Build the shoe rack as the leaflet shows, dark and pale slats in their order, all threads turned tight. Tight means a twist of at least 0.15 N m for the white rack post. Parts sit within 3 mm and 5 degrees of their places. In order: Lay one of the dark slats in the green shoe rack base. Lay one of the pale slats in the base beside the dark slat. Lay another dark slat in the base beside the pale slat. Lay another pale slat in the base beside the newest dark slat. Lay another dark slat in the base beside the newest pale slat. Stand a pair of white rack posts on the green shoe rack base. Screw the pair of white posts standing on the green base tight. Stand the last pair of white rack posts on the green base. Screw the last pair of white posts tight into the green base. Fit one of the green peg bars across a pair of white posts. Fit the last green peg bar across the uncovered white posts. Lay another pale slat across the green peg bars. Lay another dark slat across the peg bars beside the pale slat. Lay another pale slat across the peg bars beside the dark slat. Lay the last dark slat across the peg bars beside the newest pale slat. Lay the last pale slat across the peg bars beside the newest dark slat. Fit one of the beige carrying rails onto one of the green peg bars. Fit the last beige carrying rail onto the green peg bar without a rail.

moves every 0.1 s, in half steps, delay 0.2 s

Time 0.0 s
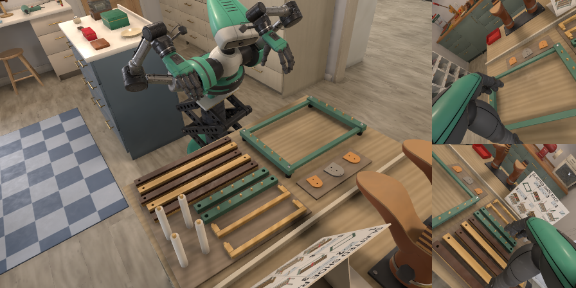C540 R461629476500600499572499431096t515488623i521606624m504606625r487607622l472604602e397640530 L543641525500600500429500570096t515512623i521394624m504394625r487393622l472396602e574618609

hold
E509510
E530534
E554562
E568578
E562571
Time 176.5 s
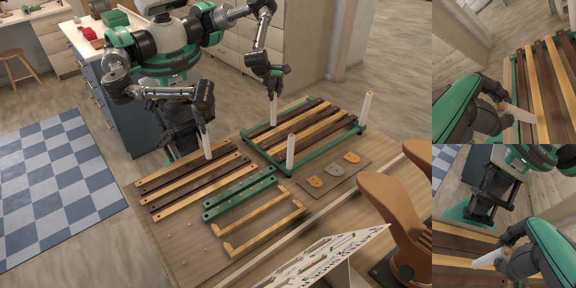C540 R473655454502600499479501598016t515531624i524560625m506563625r490543556l478542551e408614467 L540655496500600500441500419016t515469624i524439625m506438626r490458556l478458551e537588557

B481555500
B481554501
B482552501
B483550500
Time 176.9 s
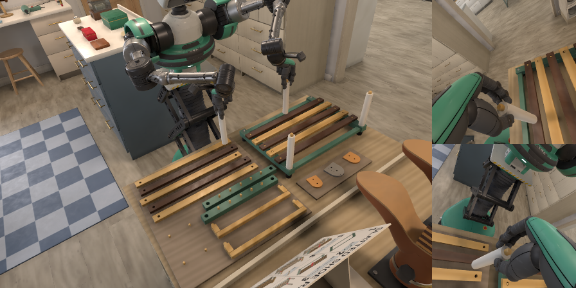C540 R489655474502600499479501598016t515531624i524560625m506563625r490543556l478542551e424614487 L556655516500600500441499419016t515469624i524439625m506438626r490458556l478458551e553588577

B484548500
B484545500
B485542500
B486538500
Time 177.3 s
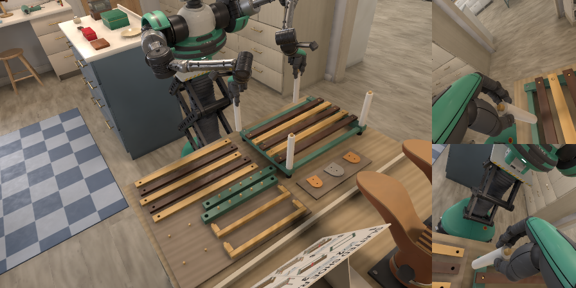C540 R504655493502600499479501598016t515531624i524560625m506563625r490543556l478542551e439614505 L570655535499600500441499419016t515469624i524439625m506438626r490458556l478458551e568588595

B488534500
B490530500
R498500496 B491526500
Rt503516495m499491496 B493522500
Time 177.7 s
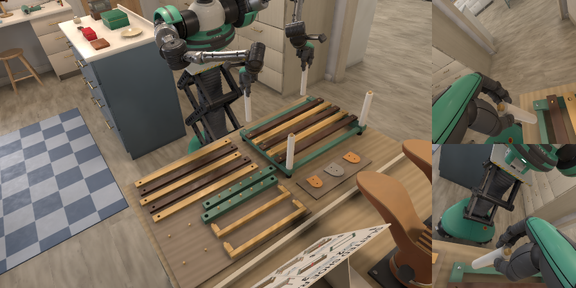C540 R515655507502600499479501598016t515531624i524560625m506563625r490543556l478542551e450614519 L582655549499600499441499419016t515469624i524439625m506438626r490458556l478458551e578588609

B494517500
B496511500
B498506500
L495498497500500500500
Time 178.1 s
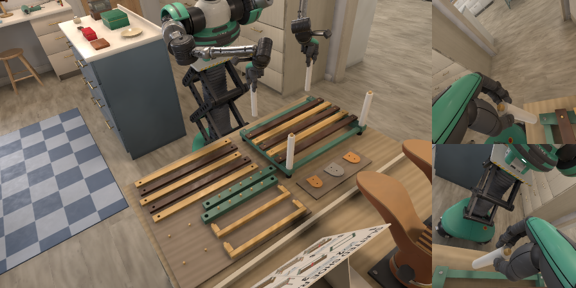C540 R521655515502600499479501598016t516531624i524560625m506562624r490543556l478542551e456614527 L588655557499600500441499419016t515469624i524439625m506438626r490458556l478458551e585588617

hold
Rt500516495i498491497m500493497
hold
hold
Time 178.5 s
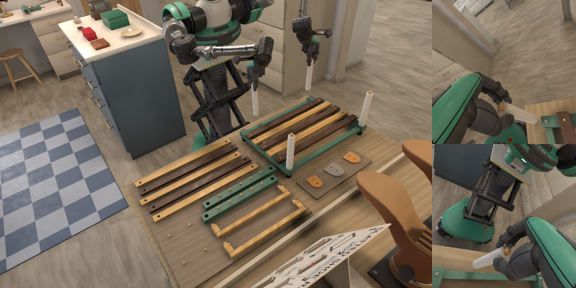C540 R522655516502600499479501598015t517531624i524560625m506562624r490543556l478542551e457614529 L589655558499600500441499419016t515469624i524439625m506438626r490458556l478458551e586588619

R491498492e494492498 L502498497
R478500476e488482497 L506498487
R462500455e482474495 L511500481
R452500442e481480497 L514502476
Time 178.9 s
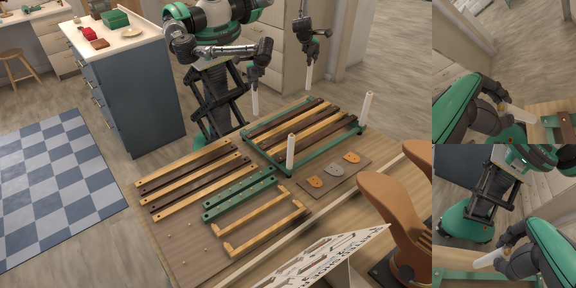C540 R521655515502600499479501598016t516531624i524560625m506562624r490543556l478542551e457614529 L589655558499600499441499419016t515469624i524439625m506438626r490458556l478458551e586588618

R451504440e482492498 L512508482
R459508451e488494499 L509510487
R472512469e493496500 L503512495
R487510487 L501508498498502499500
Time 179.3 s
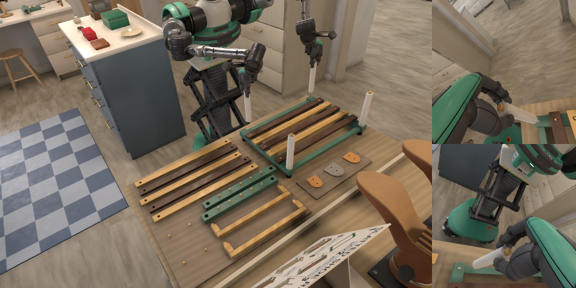C540 R512656504502600500479501598016t516531624i524560625m506562624r490543556l478542551e453610528 L591656553499600500441499419016t515469624i524439625m506438626r490458556l478458551e584590615

R495506497
R498502499
Rt500515496
Lt500483494i498509497m500509496r500499499
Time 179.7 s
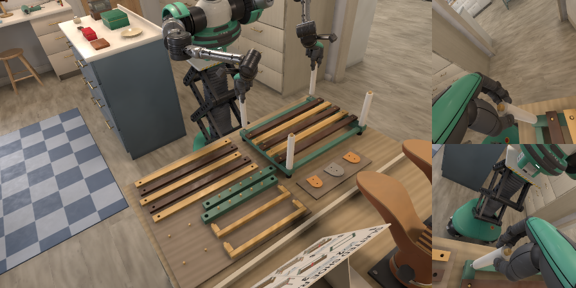C540 R508658500502600499479501598016t516531624i524560625m506562624r490543556l478542551e452610528 L592658552499600499440499420016t515469624i524439625m506438626r490458556l478458551e584591614

R500500500 L499500502
R497506498 L497506501
R493512496 L497514498
R495514497 L498514499
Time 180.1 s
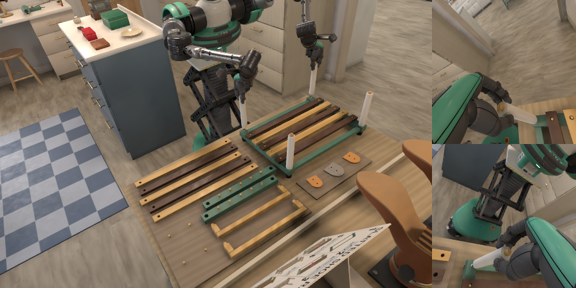C540 R508658500502600499479501598016t515530624i524560625m506562624r490543556l478542551e452610528 L592658552499600499440499420016t514469624i524439625m506438625r490457556l478458551e584591614

R498512499 L500512500
R500510500 L499510502
R502510501 L499510502
R506510499501500503500t500516495 L500508500502500501500
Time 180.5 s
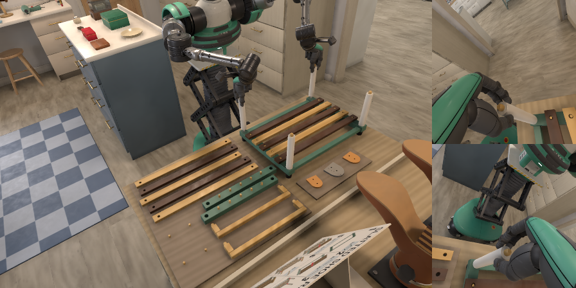C540 R507661499502600499479501598016t515530624i524560625m506562624r490543556l478542551e452611527 L592661552499600499440499420016t514469624i524439625m506438625r490457556l478458551e584592613

R507508497501500506500 L499508497
R505508496
L501508498502500501500
R501508498502500501500 L501508498
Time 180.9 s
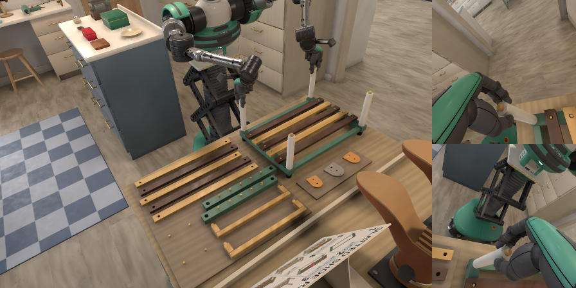C540 R508662499500600500479500598015t515530624i524560625m506562624r490543556l478542551e455612528 L591662552499600500440499420016t514469624i524439625m506438625r490457556l478458551e584593613

hold
Lt502482495
R501508498500508500500 L501508498500506500500
R501508498499542502500e465498491 L501508498502540501500
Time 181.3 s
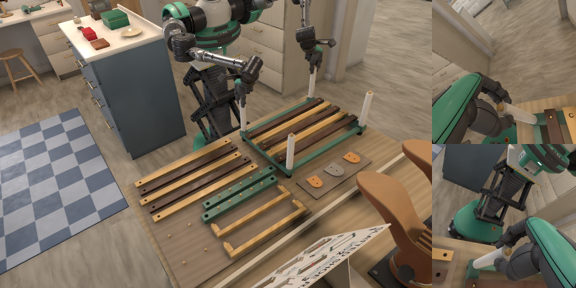C540 R508662499499600501479499598015t515531624i524560625m506562624r490543556l478542551e456612528 L591662552499600500440499420016t514470624i524439625m506438625r490457556l478458551e583593612

R500508500499576502500 L500508500502576501500
R497508501500594500500 L497508501500594500500e524470550
R499506502501600498500 L497508501500600500500e528472562
R499502504501600498500 L496502502502600501500e531480569
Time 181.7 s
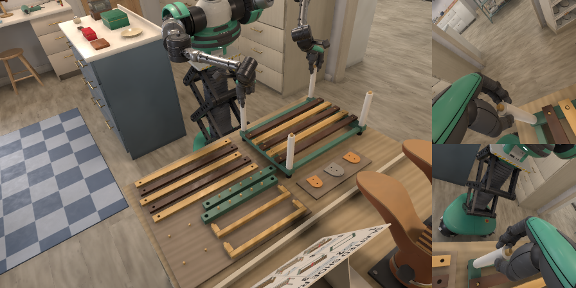C540 R508663499499600500508500600015t514531624i524559625m506563624r490543556l478542551e449612527 L592662552499600501420500440016t514470624i524439625m506439625r490457556l478458551e585591616

R499502504501600498500 L496504502501598503500e538502576
R501502503500598500500 L496504502501598503500
R501502503500598500500 L496504502499598502500
R501504503501600498500e419484523 L496504502499600502500
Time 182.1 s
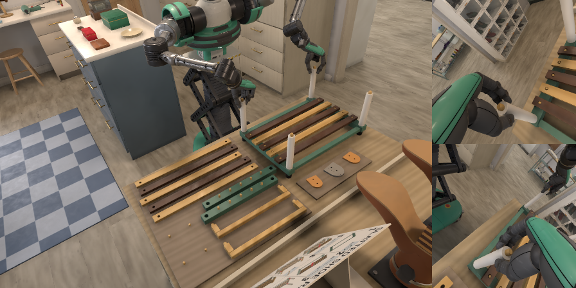C540 R508663499499600501572500569015t513530624i524559625m506563624r490543556l478542551e426612527 L591663552500600501400500508016t515469624i524438625m506438625r490457556l478458551e593587630

R501504503501598498500 L495504504499598502500e531548591
R502504504501592498500t504516495 L495504504499592502500
R502504504500586500500 L496506502499586502500
R501504503500582500500 L496506502499582502500
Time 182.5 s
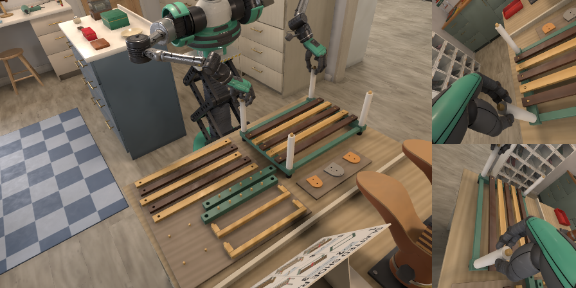C540 R508663499500600501600500503015t513531624i524559625m506563624r490543556l478542551e409609532 L592663552501600501431500573016t515468624i524438625m506437625r490457556l478458551e600593649

R501504503500580500500 L496504502501580503500
R501504503500578500500e511502495 L496504502501580503500
R501504503500578500500 L496504502499580502500
R501504503499580502500 L496504502500578500500e506548492
